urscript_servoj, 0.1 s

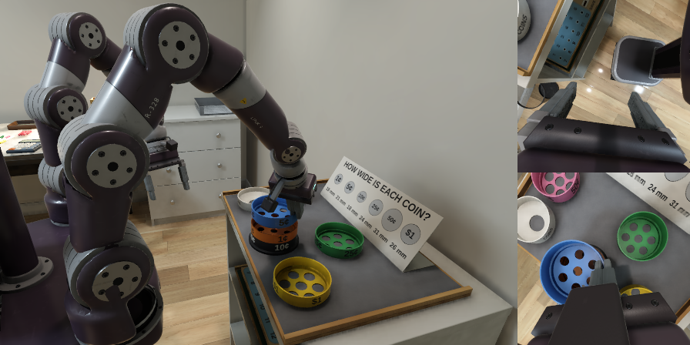R joints 1 7 17 111 31 24 -54, 480 -147 111, 39 20 -90, 47 -88 0, 4. L joints 24 2 15 132 30 41 40, 299 215 69, 3 -34 -94, -100 3 -5, 94. Torso joints 551. Camera 21 -601 486, 55 73 -40, 80 -60 1
servoj([0.0119, 0.1286, 0.2939, 1.9445, 0.5350, 0.4175, -0.9507]) # right
rq_move(245) # right
servoj([0.4167, 0.0282, 0.2683, 2.3090, 0.5151, 0.7164, 0.6908]) # left
rq_move(0) # left
set_torso([0.551])

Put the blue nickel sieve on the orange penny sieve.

servoj([0.0099, 0.1295, 0.3087, 1.9462, 0.5572, 0.3984, -0.9736]) # right
rq_move(255) # right
